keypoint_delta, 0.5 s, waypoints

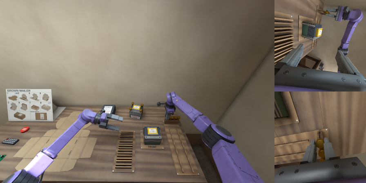R 256 629 552, 0 100 0, 0 0 100, 24. L -121 527 400, 94 34 -1, 34 -94 0, 94. Base. Camera 1565, 0 56 83, 100 0 0

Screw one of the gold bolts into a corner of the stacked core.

R496451498503499524499499475 L500500500501496500499505500 B500500500
